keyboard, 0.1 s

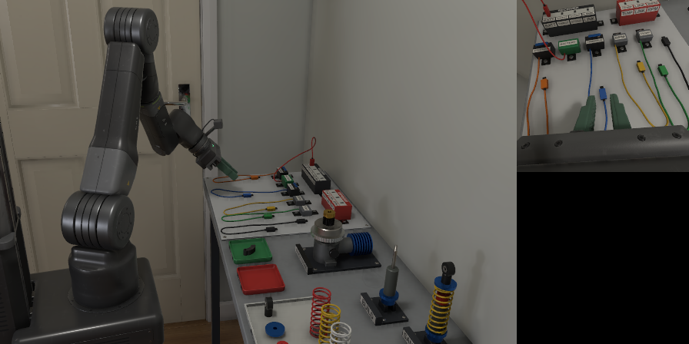R -62 599 1411, 71 70 7, 11 -1 -99, 21. Base. Camera 1503, 1 39 92, 100 -2 0

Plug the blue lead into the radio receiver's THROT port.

> a1 f7 q1 l1
